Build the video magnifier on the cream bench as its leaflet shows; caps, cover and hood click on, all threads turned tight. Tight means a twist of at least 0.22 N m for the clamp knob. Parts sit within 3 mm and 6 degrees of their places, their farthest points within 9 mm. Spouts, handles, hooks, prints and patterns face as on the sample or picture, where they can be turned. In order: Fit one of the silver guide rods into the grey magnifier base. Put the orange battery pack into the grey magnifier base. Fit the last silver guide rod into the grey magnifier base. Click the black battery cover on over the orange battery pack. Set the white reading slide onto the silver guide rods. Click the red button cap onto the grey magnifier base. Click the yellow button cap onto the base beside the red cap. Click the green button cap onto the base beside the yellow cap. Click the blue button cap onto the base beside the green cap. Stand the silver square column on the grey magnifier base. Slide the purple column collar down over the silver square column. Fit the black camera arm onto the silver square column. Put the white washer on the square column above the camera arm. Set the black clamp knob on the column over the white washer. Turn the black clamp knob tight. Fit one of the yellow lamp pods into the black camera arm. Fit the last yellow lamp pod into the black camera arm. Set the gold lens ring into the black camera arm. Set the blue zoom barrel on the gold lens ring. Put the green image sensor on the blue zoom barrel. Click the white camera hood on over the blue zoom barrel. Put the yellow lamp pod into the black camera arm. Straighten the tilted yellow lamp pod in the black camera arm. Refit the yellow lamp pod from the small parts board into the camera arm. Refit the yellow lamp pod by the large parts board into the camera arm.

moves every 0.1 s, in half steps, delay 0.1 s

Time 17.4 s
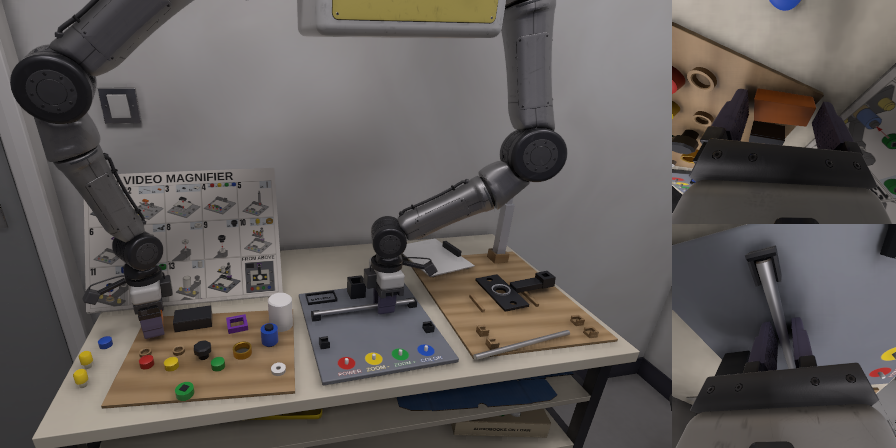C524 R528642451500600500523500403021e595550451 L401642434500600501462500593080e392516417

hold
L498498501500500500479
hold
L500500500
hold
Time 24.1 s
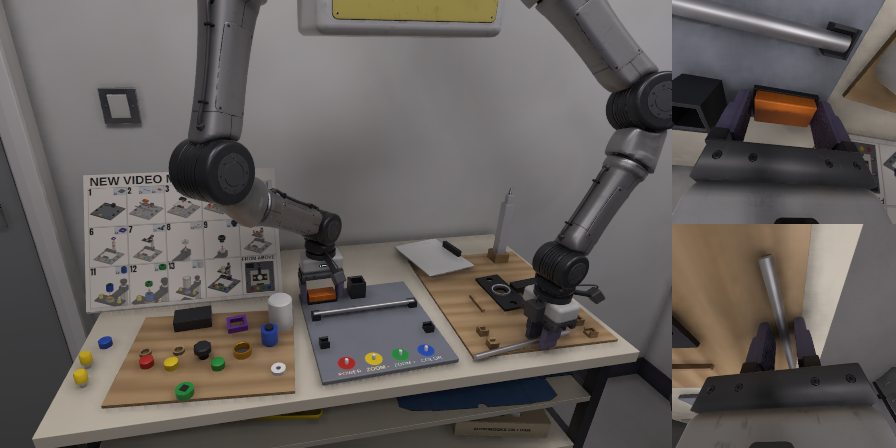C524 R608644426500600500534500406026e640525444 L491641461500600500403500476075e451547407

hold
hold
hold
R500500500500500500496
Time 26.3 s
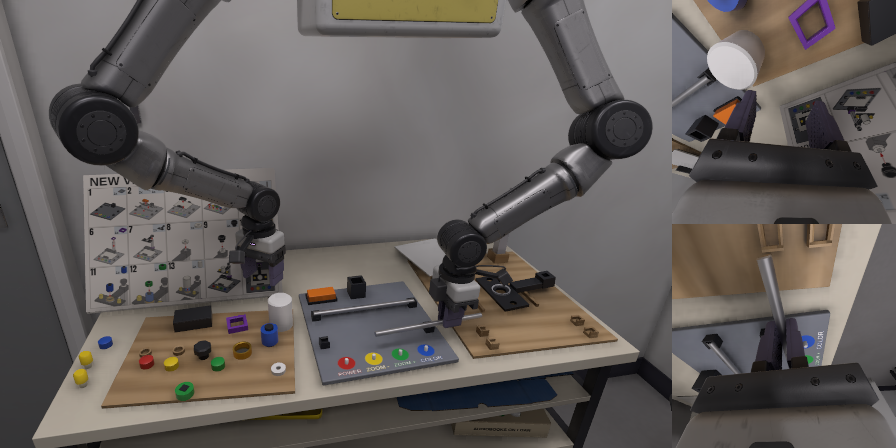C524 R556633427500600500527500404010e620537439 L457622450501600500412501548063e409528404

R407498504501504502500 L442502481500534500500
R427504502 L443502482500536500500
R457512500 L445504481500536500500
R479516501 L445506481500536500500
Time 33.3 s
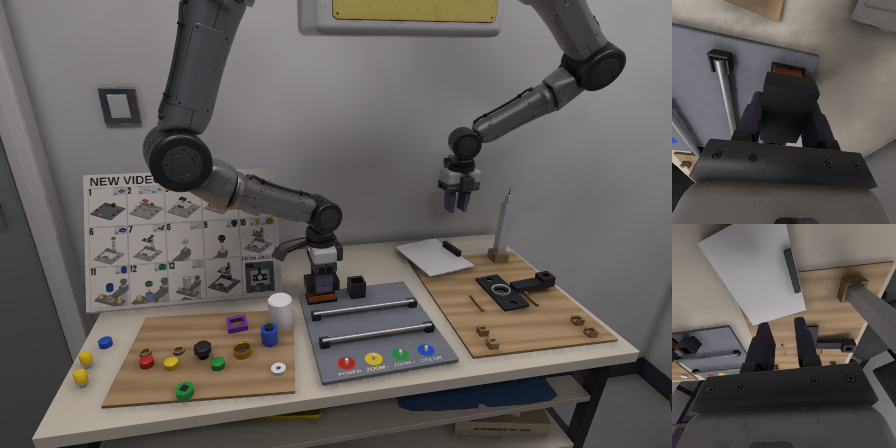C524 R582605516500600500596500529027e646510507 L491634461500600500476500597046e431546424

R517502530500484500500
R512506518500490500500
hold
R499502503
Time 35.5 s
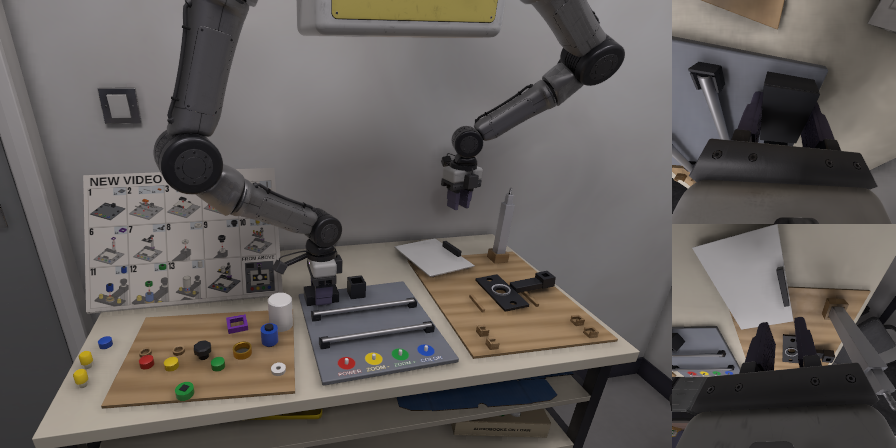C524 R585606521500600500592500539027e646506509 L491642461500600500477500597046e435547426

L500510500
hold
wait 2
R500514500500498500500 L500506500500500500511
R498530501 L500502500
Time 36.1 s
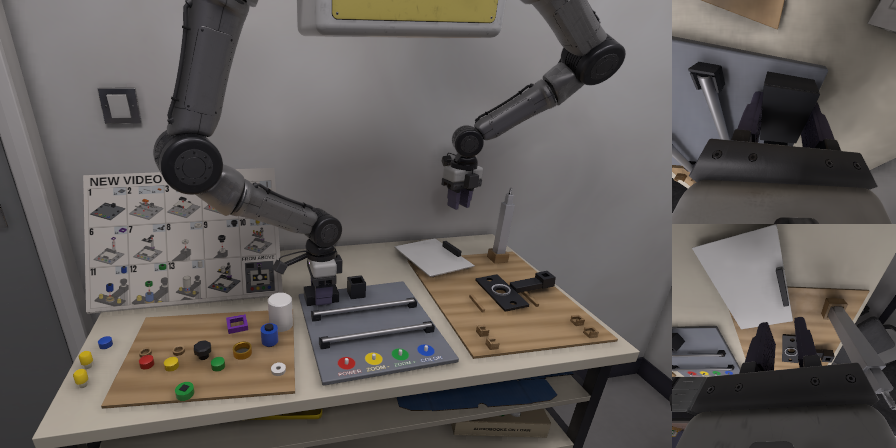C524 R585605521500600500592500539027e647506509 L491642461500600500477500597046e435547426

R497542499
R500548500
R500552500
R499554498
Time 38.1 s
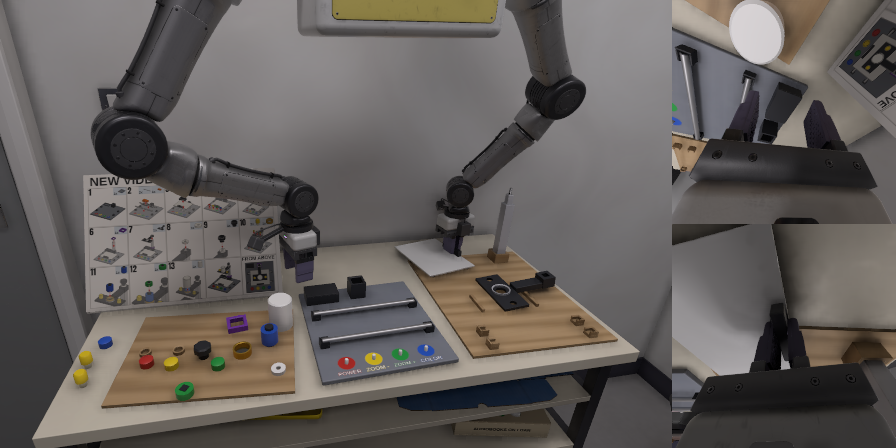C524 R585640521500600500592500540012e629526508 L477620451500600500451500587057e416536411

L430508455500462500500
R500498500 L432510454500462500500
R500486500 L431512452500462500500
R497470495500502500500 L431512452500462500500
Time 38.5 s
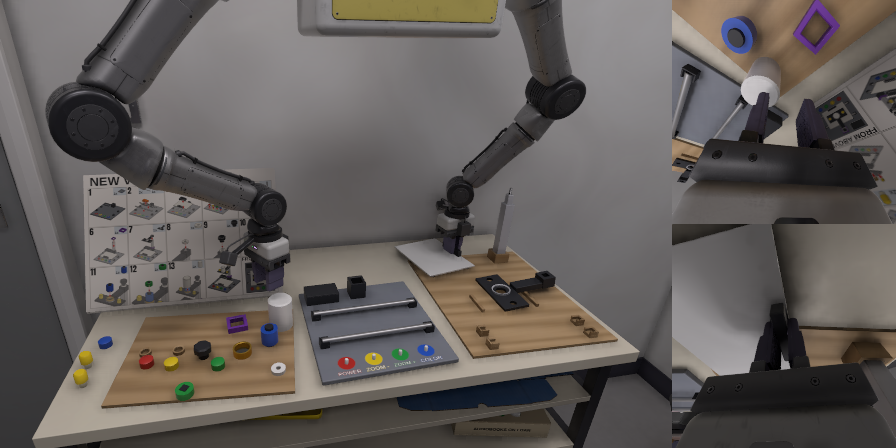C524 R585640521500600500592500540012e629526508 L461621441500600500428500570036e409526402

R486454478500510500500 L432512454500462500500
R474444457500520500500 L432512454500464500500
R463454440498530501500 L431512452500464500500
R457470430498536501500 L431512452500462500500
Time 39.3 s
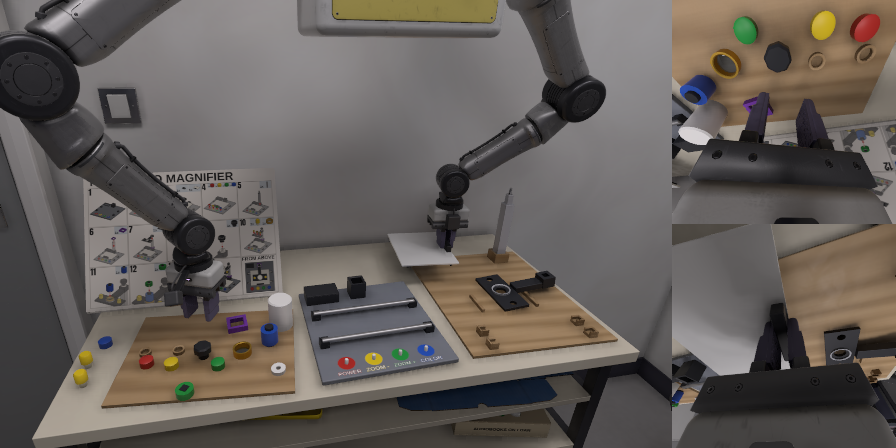C524 R572626501501600500600499505012e634527497 L431626420501600500402501519036e401510390

R455498424500536500500 L432520454498462501500
R454498425498536501500 L433524456499464503500
R455498427498536501500 L442528462501468502500
R457498427500536500500 L455532467500474500500
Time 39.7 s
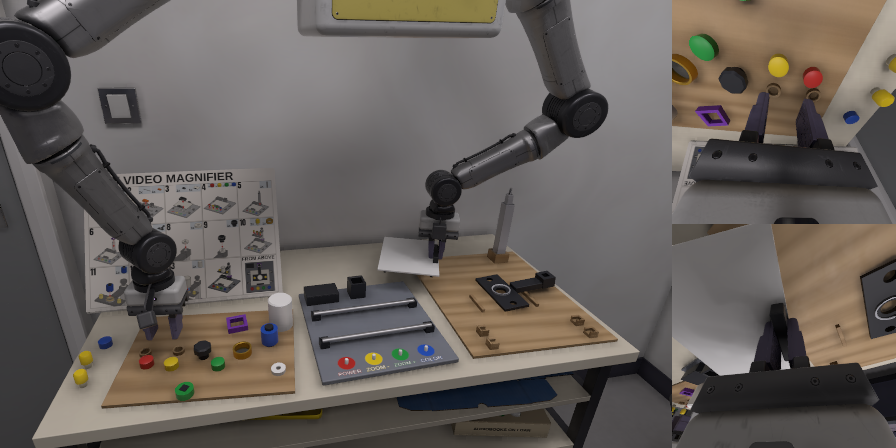C524 R562626484501600500597499478012e630534485 L416631410500600500401500490036e401507388

R455498427501536502500 L471530481500484500500
R455498427501536502500 L486524493
R457498427500536500500 L498514497500498500500
R456498426500534500500 L500504500
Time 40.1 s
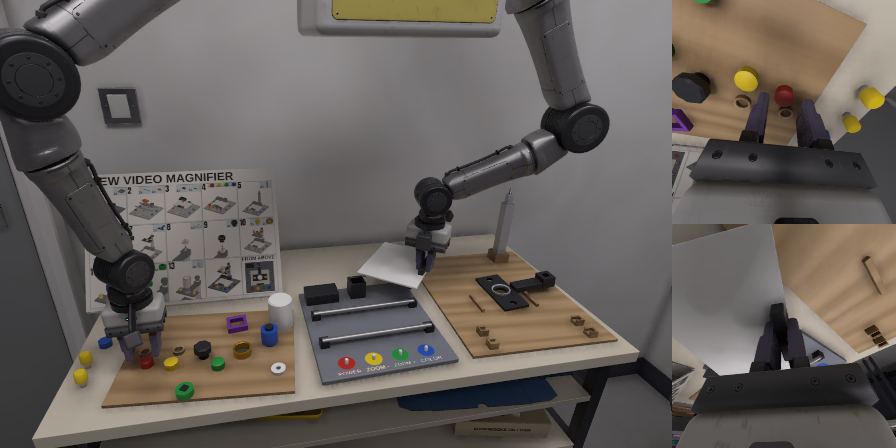C524 R553626468500600500587500451012e624540472 L409637405500600501403500477036e402511389

R454498425501536502500
R454498425501536502500
R455498427500536500500
R455498427500536500500
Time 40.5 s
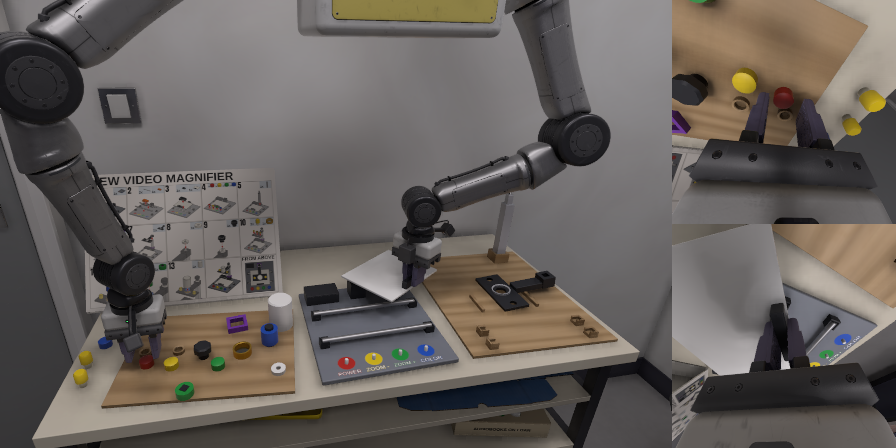C524 R543625452500600500570500429012e616543456 L408637405500600500403500476036e402511389

R455498427501536502500
R456500426501536502500
R456506426500534500500
R457510430500534500500
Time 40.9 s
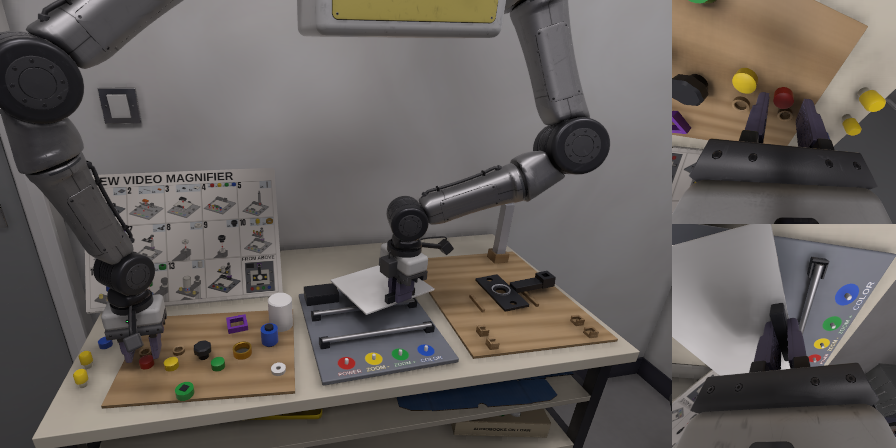C524 R533625436500600500548500412012e607544440 L409637405500600500403500476036e402511389

R461516440500530500500
R471522452500524500500
R483524470501514502500
R493520486501506502500
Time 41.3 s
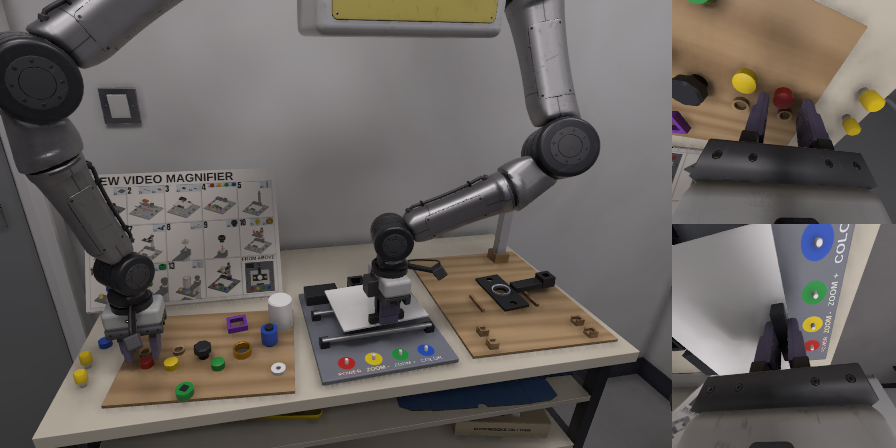C524 R525629422500600500527500404012e595543429 L408637405500600500403500477036e402511389

R498510497500502500500
hold
hold
hold
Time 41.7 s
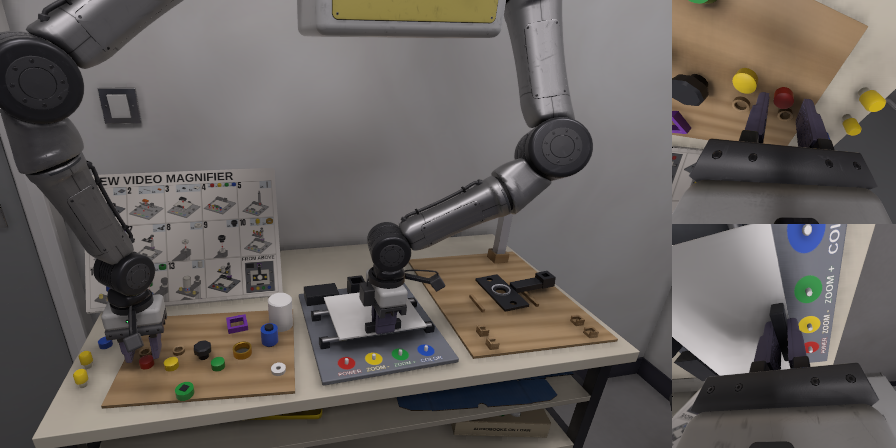C524 R524632420500600500524500403012e593543428 L409637405500600500403500476036e402511389

hold
R498508504
R497518507502502499500
R497518507
R499514503
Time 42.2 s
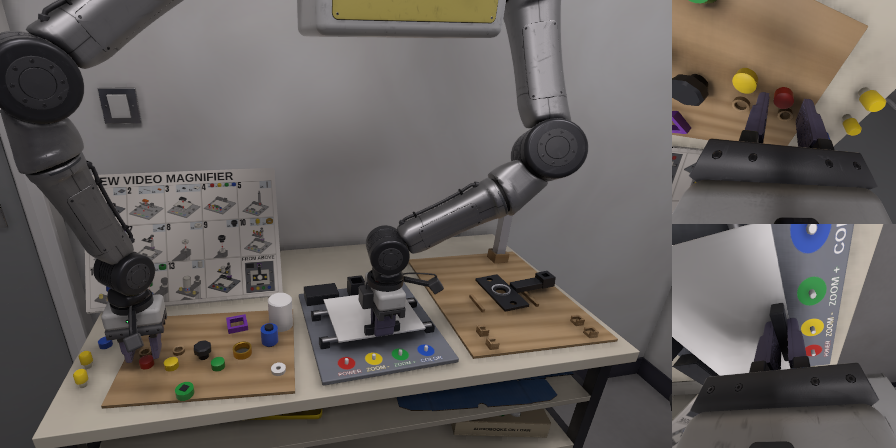C524 R523635421501600500523500403012e591543429 L409637405500600500403500477036e402511389

R500508500
hold
R500500500500500500500
hold
R500500500500500500510 L500502500
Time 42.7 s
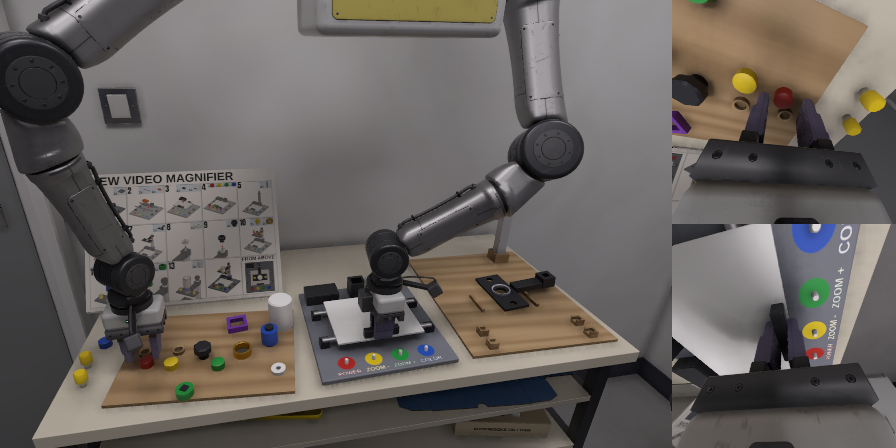C524 R523636421500600500523500403012e590544430 L409637405500600500403500477036e402511389

L500514500
L501526502
L502528503
L503524501
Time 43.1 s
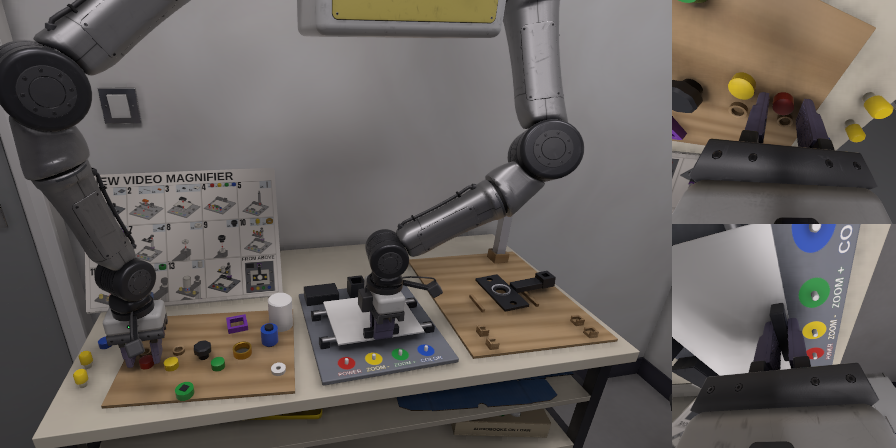C524 R523636421500600500523500403018e590544430 L409641405500600501403500477036e404514391

hold
L500504500
hold
L500500500500502500480
hold
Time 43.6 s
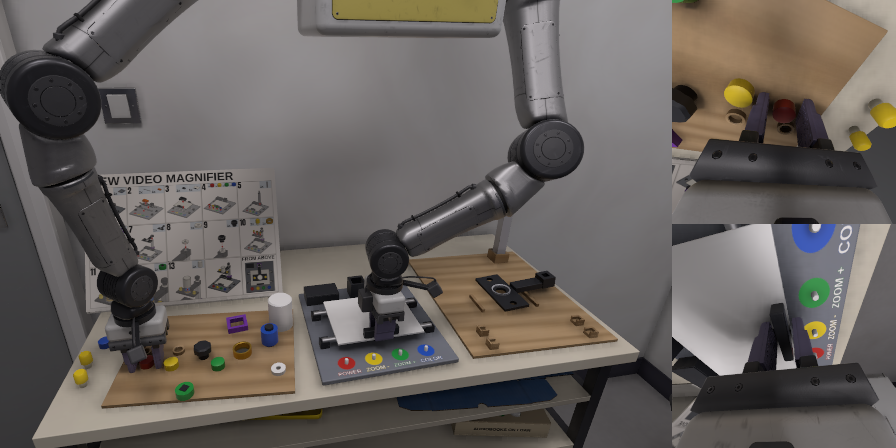C524 R523636421500600500523500403022e590544430 L409644405500600500403500477036e405517392

hold
hold
hold
hold
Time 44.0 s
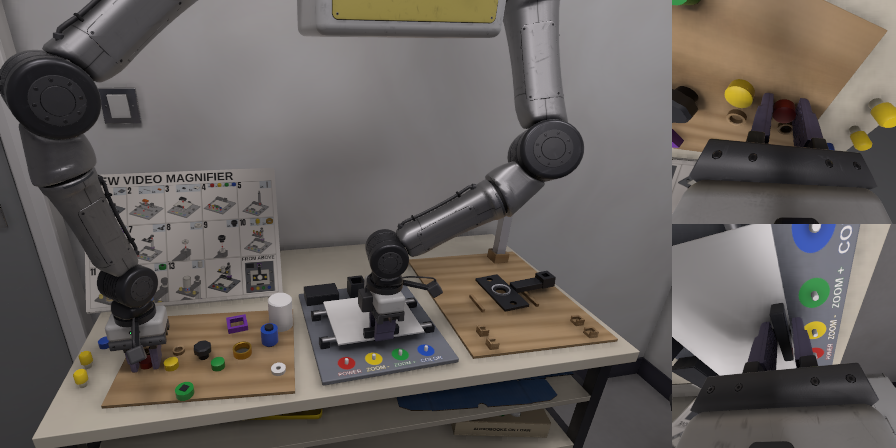C524 R523636421500600500523500403022e590544430 L409644405500600500403500477025e405517392

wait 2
R500494500
R500480500
R508468505
R518462517
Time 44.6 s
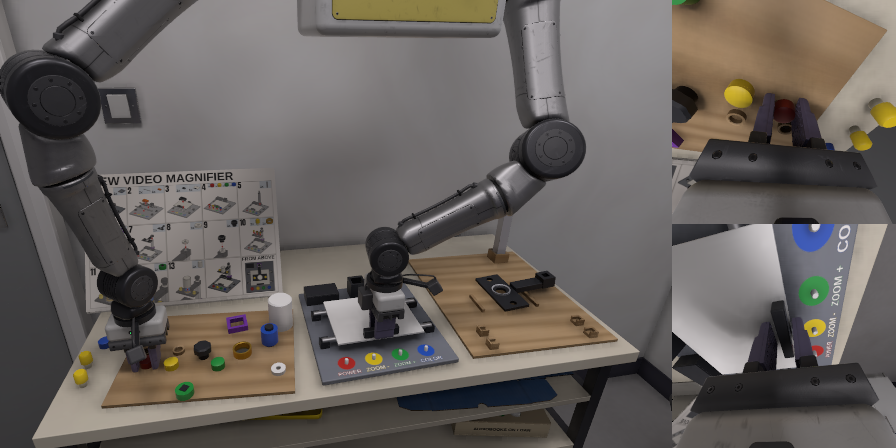C524 R523634421500600500523500403022e591543429 L409644405500600500403500477025e405517392

R535458535 L501494502
R553458552 L501480502
R565460563500502500508 L504462499
R569462569 L509442499e474450479
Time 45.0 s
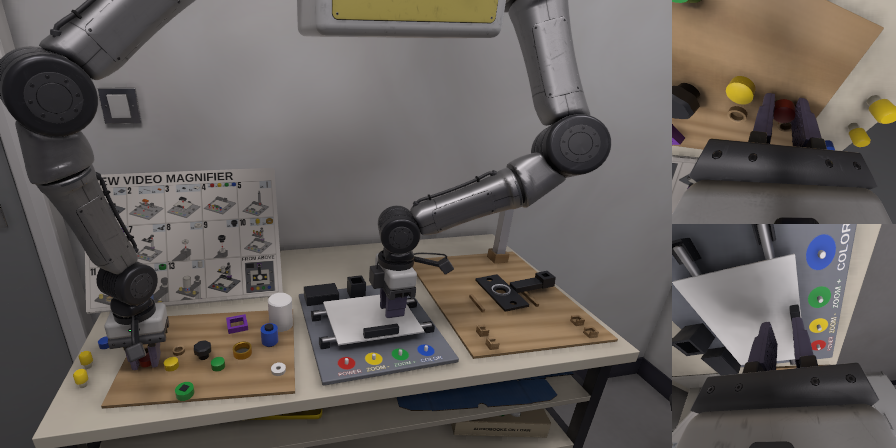C524 R530625428500600500523500403022e603541430 L409642406500600500403500477025e404515391

R569464572 L529442500e483454473
R570466574 L555462500e510478465
R573468572500502500500 L584486500
R575466571 L598498500
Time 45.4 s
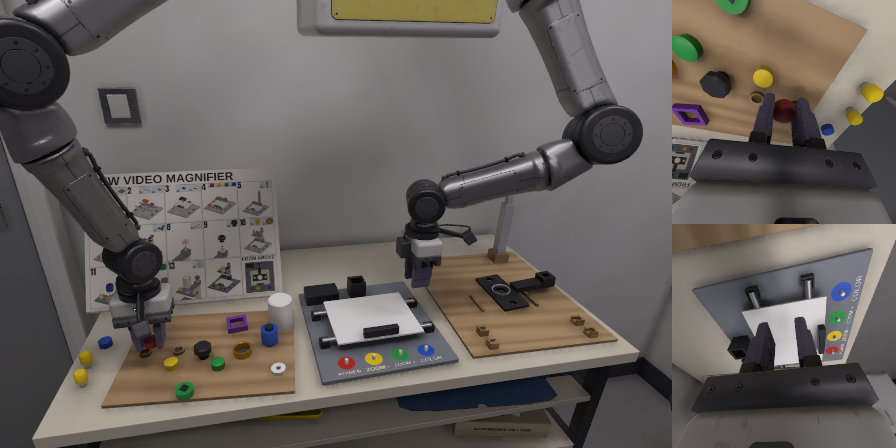C524 R545617444500600500522500403030e620537438 L415631405500600500403500477025e402507385

R570466571 L602502503
R568466571 L603504500
R570466571502502499500 L603504500
R572468570 L604504502
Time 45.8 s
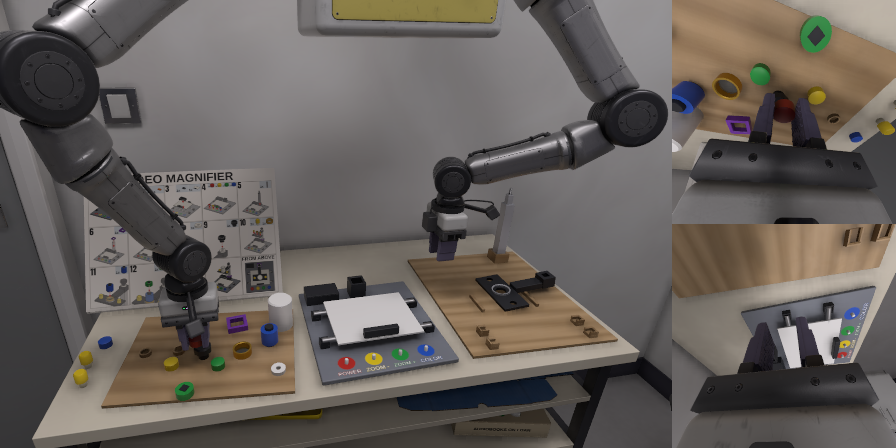C524 R561609459500600500521500402030e635530449 L437631406500600500403500477025e415511377

R569468569500502500500 L602504503
R570466571 L602504503e568526484
R570466571 L603504500e569524488
R570466571 L601504501
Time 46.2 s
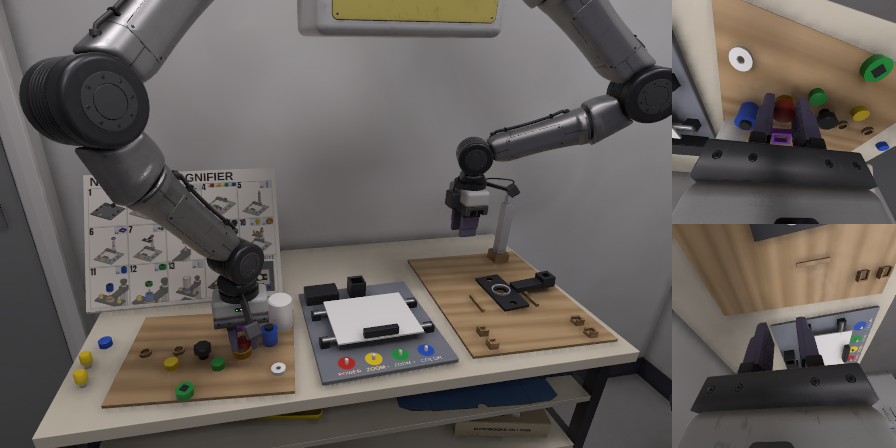C524 R577602475500600500520500402030e649519461 L460632406500600500403500477025e430517372

R569466569500502500500 L603504500
R569466569 L603504500
R570466571 L601502501
R570468571500502500500 L598502500
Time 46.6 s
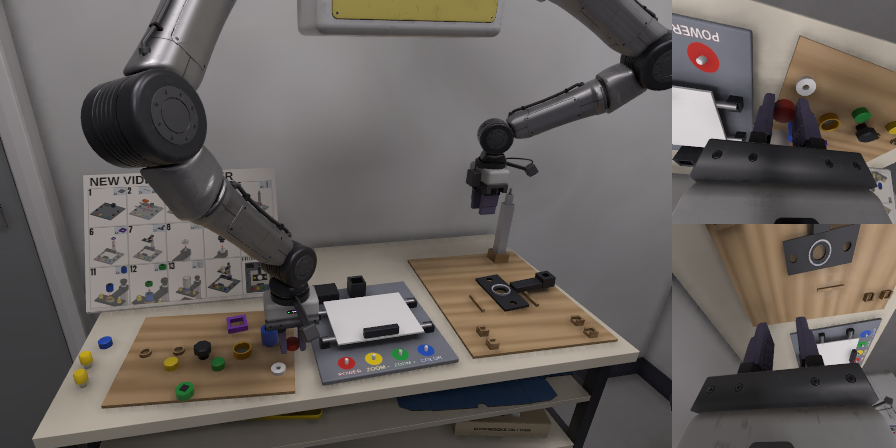C524 R592594490500600500519500402030e659504474 L482633406500600501403500477025e448522369

R569468569 L589506501e569516507
R569470569 L575512501e556518513
R563476567 L549516502
R555484555 L524518501
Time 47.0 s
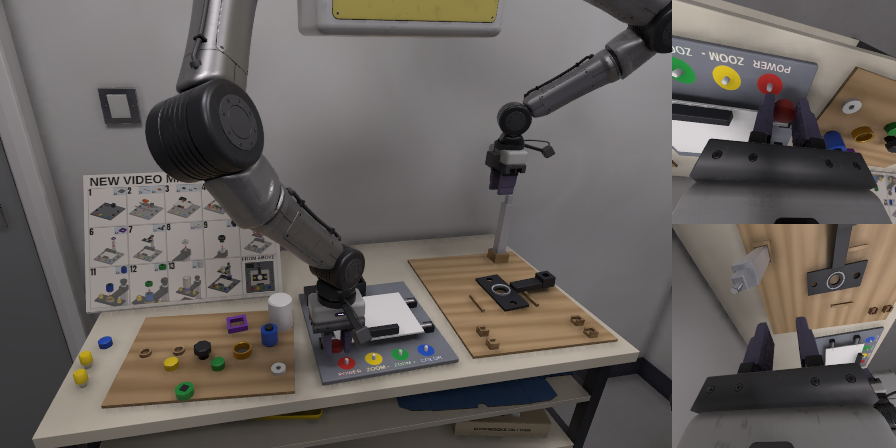C524 R607587506500600500518500402030e665487485 L502634407500600501403500477025e464525371

R540492539500502500500 L506514498
R523502524 L500508500
R512506511
R504504502
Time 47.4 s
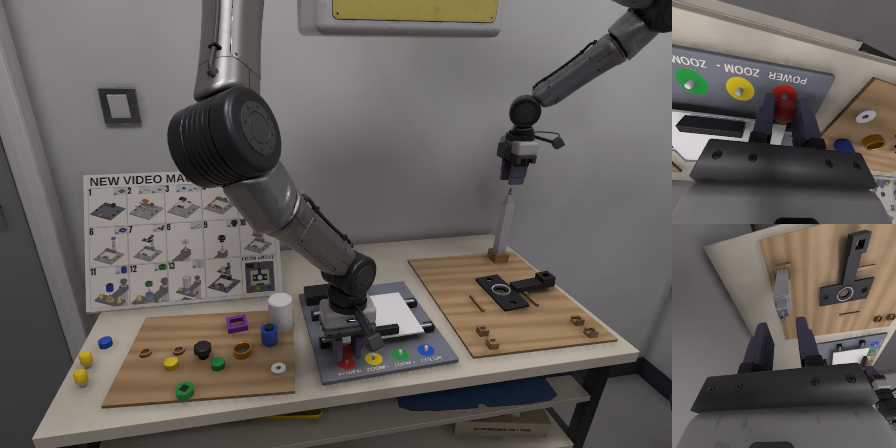C524 R617585515500600500517500402030e666479490 L505637407500600500403500477025e467527373

hold
hold
L501510497
L502520496498498501500
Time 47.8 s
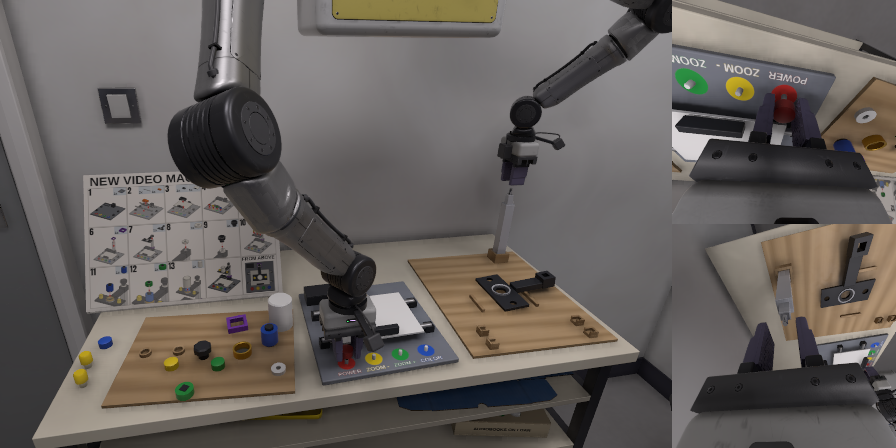C524 R617585516500600500517500402030e666479490 L505637407500600500403500477025e467527373

L501524497
L500522500
L499520498
L500518500
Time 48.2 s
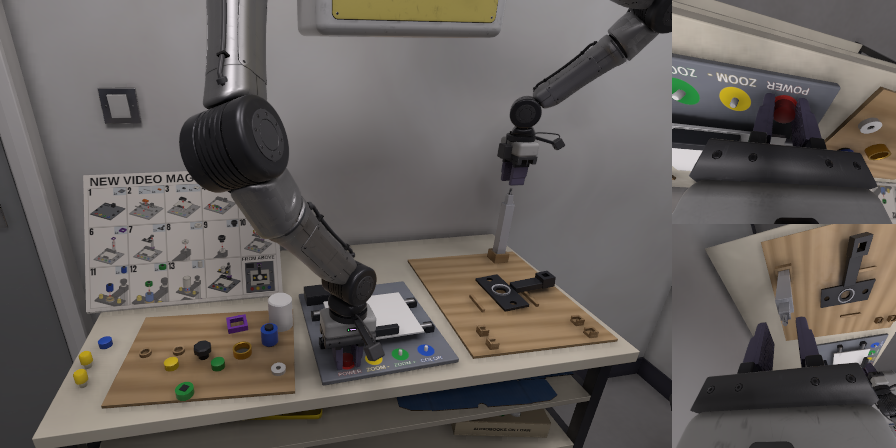C524 R617585515500600500517500402030e666479490 L505642406500600500403500477025e469529375

L499522498
L499528498
hold
hold
L499522498
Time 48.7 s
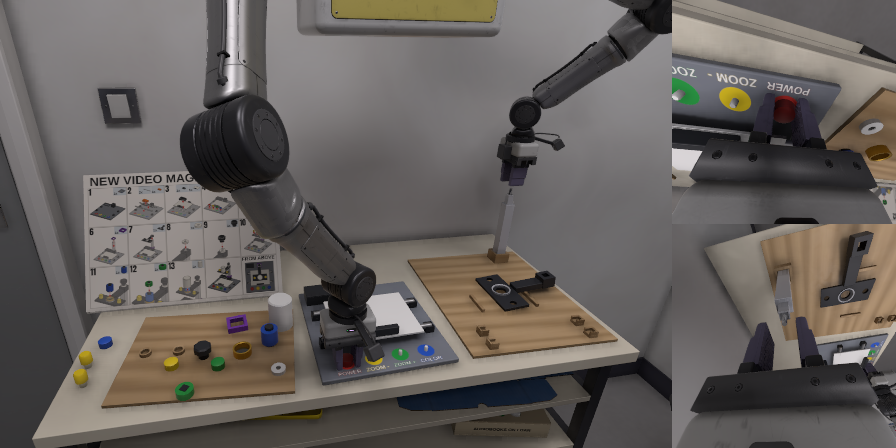C524 R617586515500600500517500402030e666479490 L505642406500600500403500476025e469529376

L499518498
L499512498
L499508498
hold
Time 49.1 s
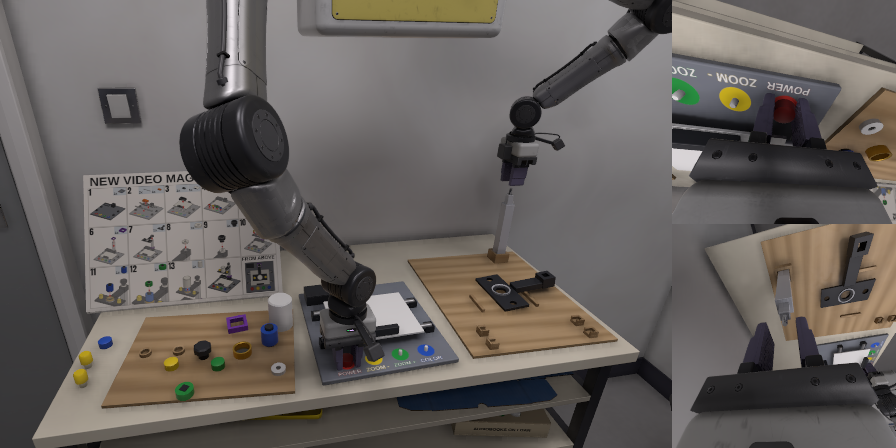C524 R617586515500600500517500402030e666479490 L505642406500600500403500476025e469529375

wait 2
L499504498500502500512
L500500500
L500500500498500501500
hold
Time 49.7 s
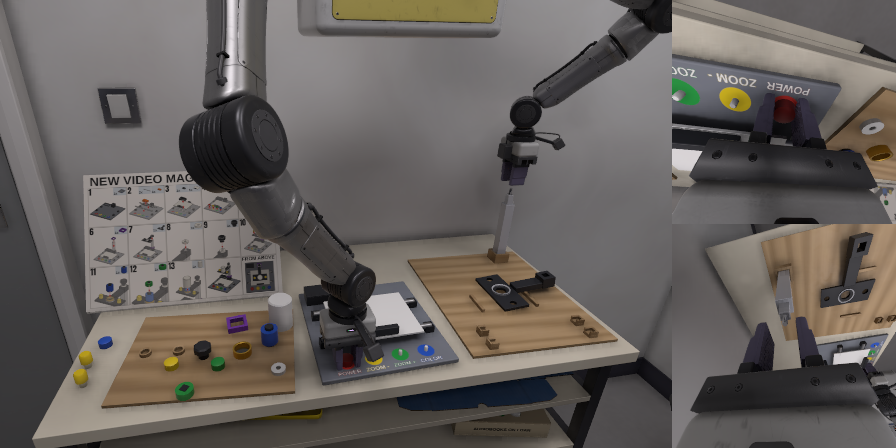C524 R617585515500600500517500402030e666479490 L505642406500600500403500477025e469529375

hold
hold
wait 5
L500498500
L499486498
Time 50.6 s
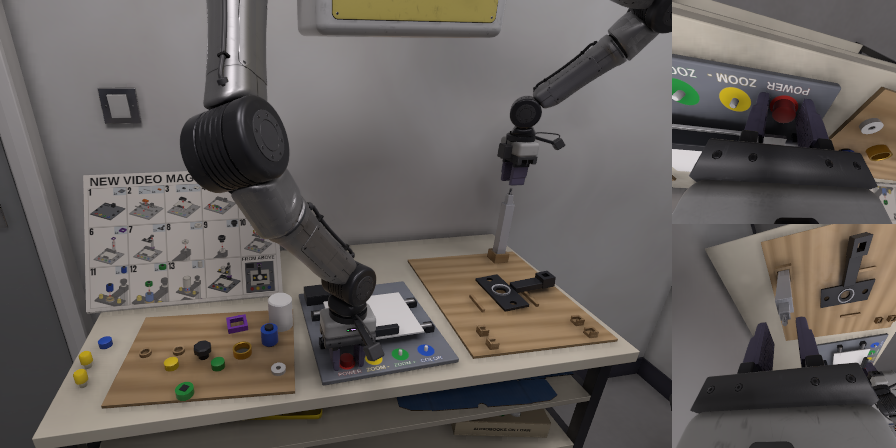C524 R617585515500600500517500402030e666479490 L505642406500600500403500477037e469529376

L494474499
L475464498
L450460500500500500505
L421468499e425476480
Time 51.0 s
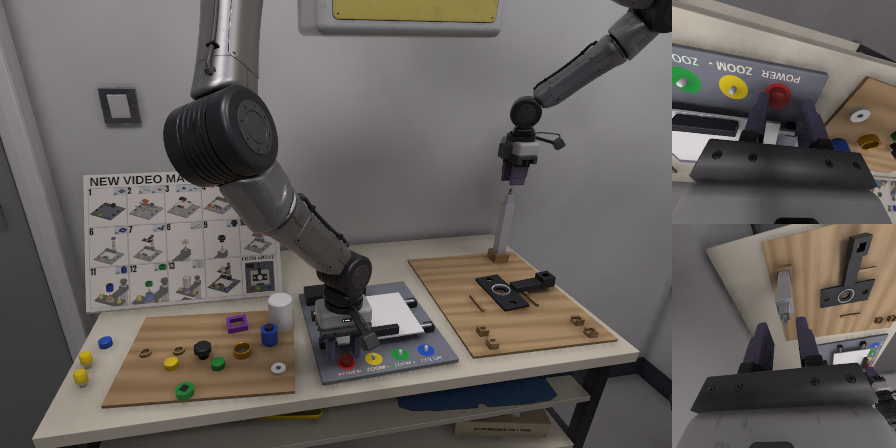C524 R617585515500600500517500402030e666479490 L502635406500600499403500477037e466526372

L403480499e411480489
L395488500e411480496
L394494498e416480503
L395498500e417480509
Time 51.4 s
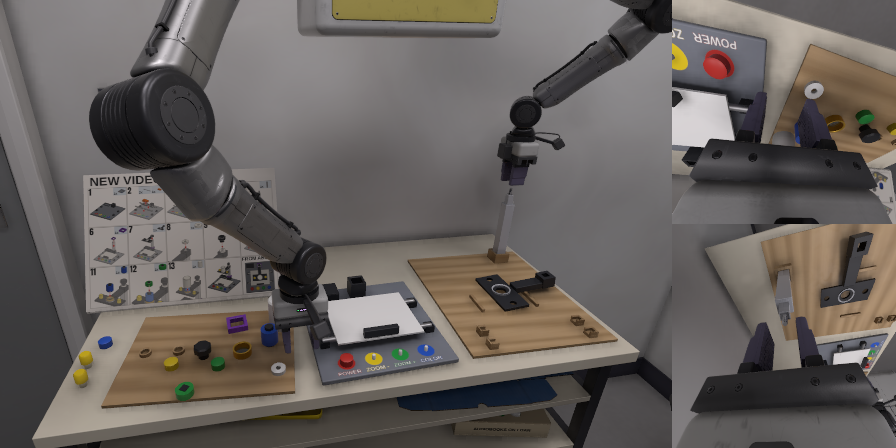C524 R617585515500600500517500402030e666479490 L481631406500600499403500477042e448521369

L395500500
L395500500
L396500498
L396500498
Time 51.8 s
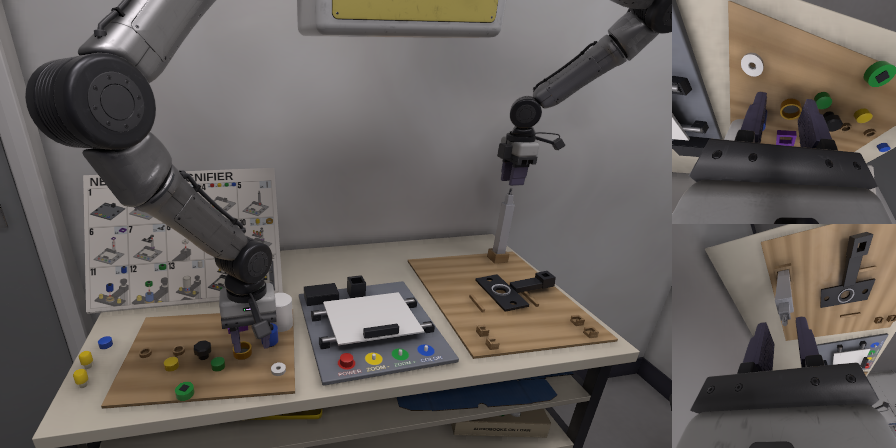C524 R617585515500600500517500402030e666479490 L457631405500600500403500477042e431517371

L395502497
L398504497
L402504500
L413508499
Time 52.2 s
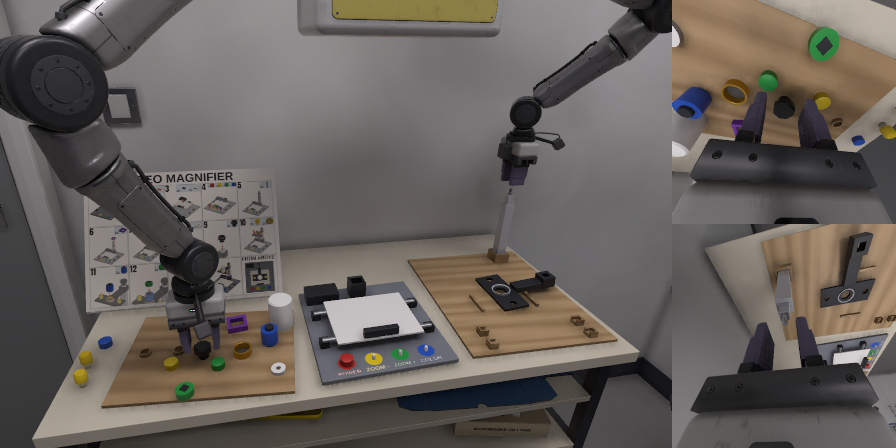C524 R617585515500600500517500402030e666479490 L435631405500600500403500477042e416512376

L431510497
L457512500
L478514500
L491510501
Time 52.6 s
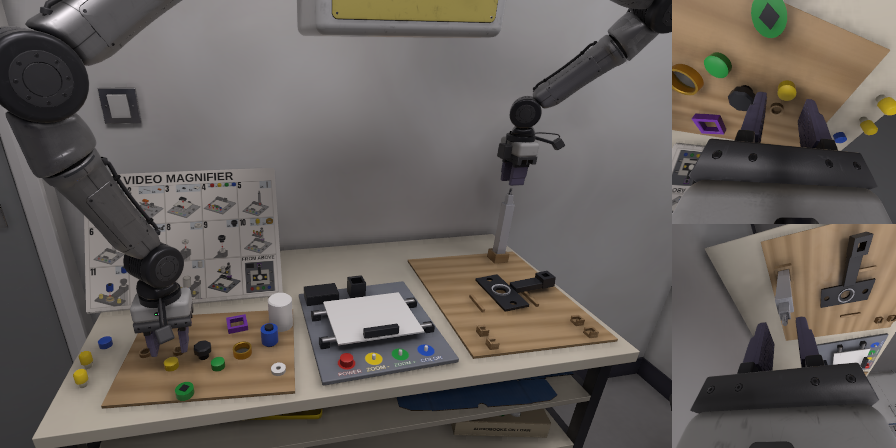C524 R617585515500600500517500402030e666479490 L422634405500600500403500477042e408510382

L497502499
hold
hold
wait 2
L502510499
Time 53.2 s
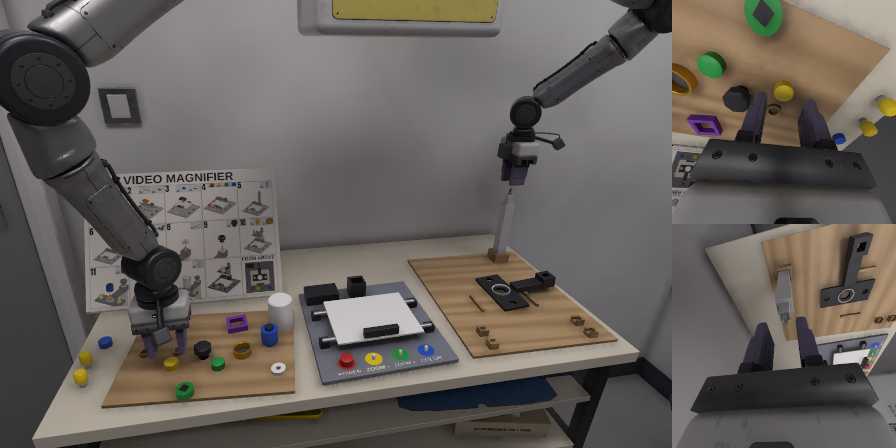C524 R617585515500600500517500402030e666479490 L421634405500600499403500477042e408510383

L502522496502500499500
L503534498
L503538498
L500530500
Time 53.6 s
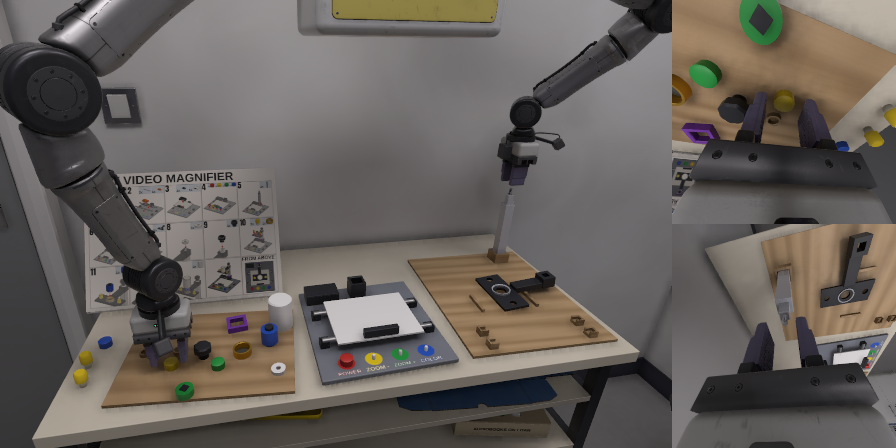C524 R617585515500600500517500402030e666479490 L421640404500600500403500477042e410514384

L500520500
hold
L500502500
hold
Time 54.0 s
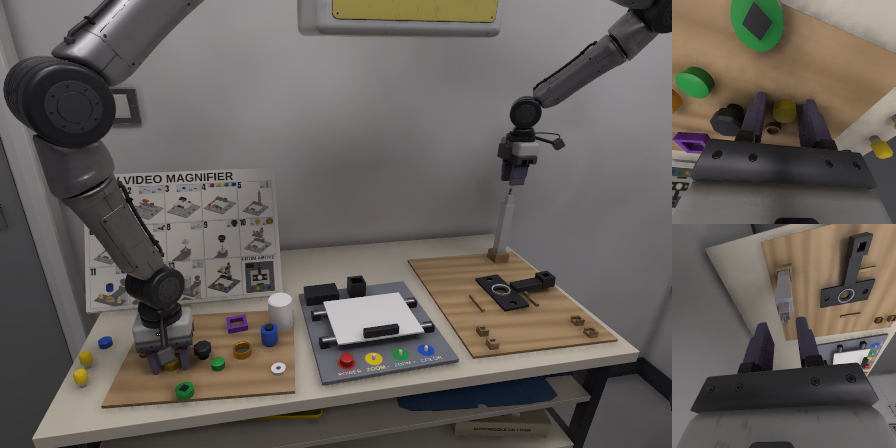C524 R617585515500600500517500402030e666479490 L421644404500600500403500477042e412518386

L500500500500500500475
hold
hold
hold
hold
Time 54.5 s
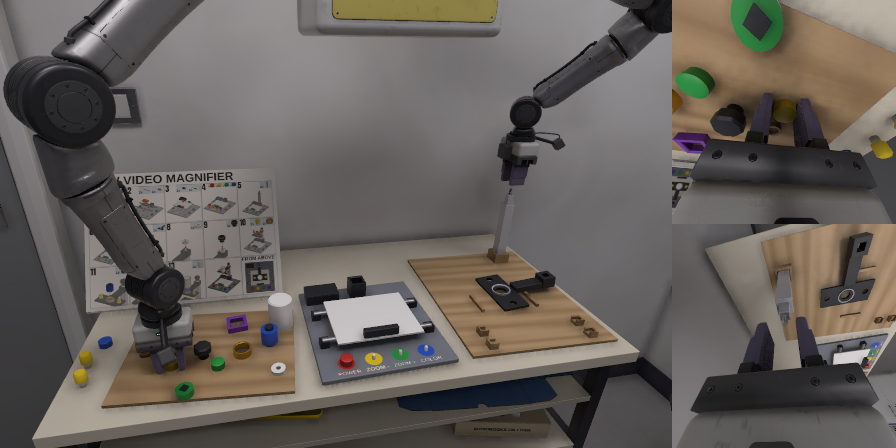C524 R617585515500600500517500402030e666479490 L421644404500600500403500477026e412518386

hold
L500492500
L500478500
L514460500e487470480
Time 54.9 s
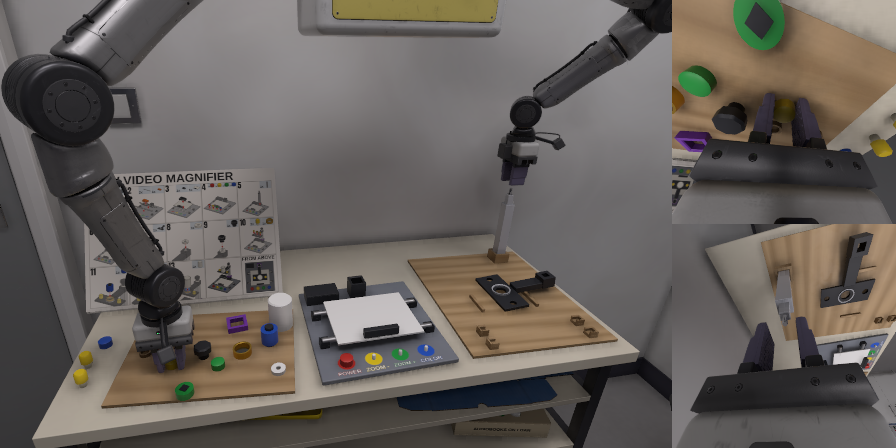C524 R617585515500600500517500402030e666479490 L421642404500600500403500477025e412518386

L540444500e494460466
L573446502e516472459
L595462503e539490458
L607476507e556508461
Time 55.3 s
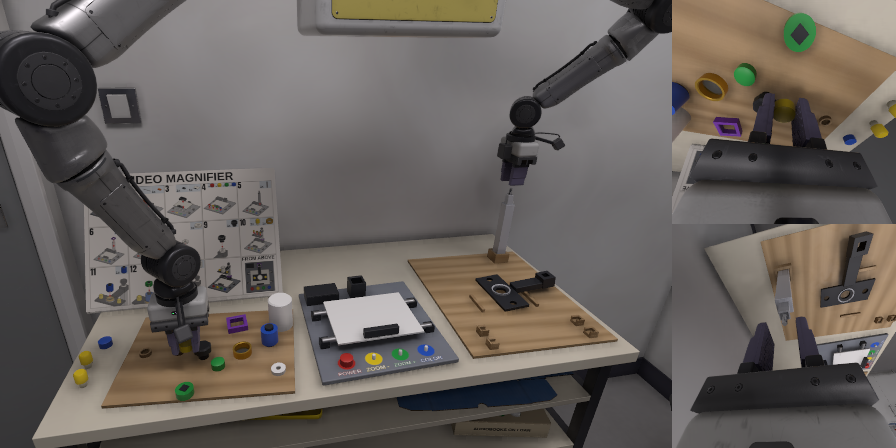C524 R617585515500600500517500402030e666479490 L432631405500600500403500477025e411511379

L609486505e566518466
L609492505e571522470
L610494504e576524477
L611496506e580524479
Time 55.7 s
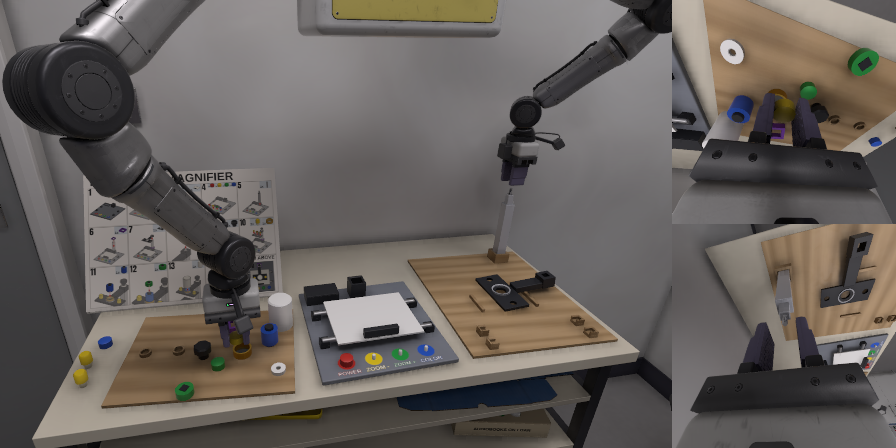C524 R617585515500600500517500402030e666479490 L456628406500600500403500477025e425514372

L611496506e583524484
L610496504e583522489
L610496504e586518492
L609498505e588518495
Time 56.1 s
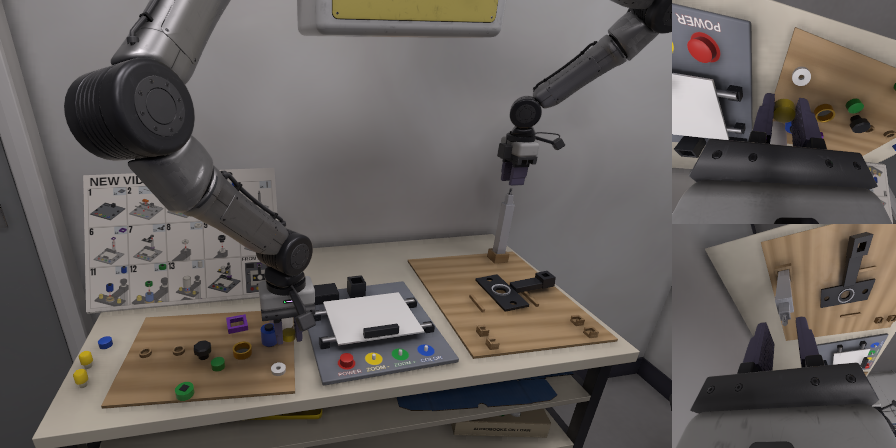C524 R617585515500600500517500402030e666479490 L481628407500600500403500477025e443518368

L609498505e587516501
L609504505e586518508
L607512507e589520516
L594524505e580522524
